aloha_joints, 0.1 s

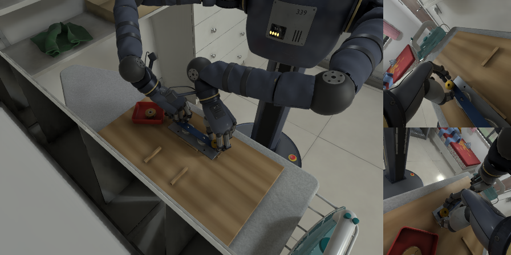R joints 95 59 -109 102 127 -63 -79, 445 -218 934, 0 0 -100, -30 95 0, 31, tips 15 24 124, 24 70 125, 6 70 125, -10 40 66, -21 39 60. L joints 85 -7 -97 83 68 -115 149, 473 -57 934, 0 0 -100, -47 -88 0, 31, tips 15 -23 124, 24 -70 125, 7 -69 125, -10 -40 66, -21 -39 59. Torso joints 702. Base. Camera 859 129 1536, -52 -36 -78, -52 85 -5
[1.480, -0.121, -1.700, 1.450, 1.181, -2.012, 2.606, 0.33, 0.015, -0.023, 0.124, 0.024, -0.070, 0.125, 0.007, -0.069, 0.125, -0.010, -0.040, 0.066, -0.021, -0.039, 0.059, 1.658, 1.031, -1.910, 1.772, 2.222, -1.104, -1.386, 0.32, 0.015, 0.024, 0.124, 0.024, 0.070, 0.125, 0.006, 0.070, 0.125, -0.010, 0.040, 0.066, -0.021, 0.039, 0.060, 0.702, 0.000, 0.000, 0.000]

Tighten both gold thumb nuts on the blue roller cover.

[1.484, -0.116, -1.704, 1.462, 1.174, -2.003, 2.588, 0.19, 0.015, -0.030, 0.124, 0.024, -0.063, 0.125, 0.007, -0.065, 0.125, -0.010, -0.040, 0.065, -0.021, -0.039, 0.059, 1.659, 1.039, -1.912, 1.782, 2.217, -1.092, -1.369, 0.23, 0.015, 0.028, 0.124, 0.024, 0.064, 0.125, 0.006, 0.065, 0.125, -0.010, 0.040, 0.065, -0.021, 0.039, 0.060, 0.702, 0.000, 0.000, 0.000]
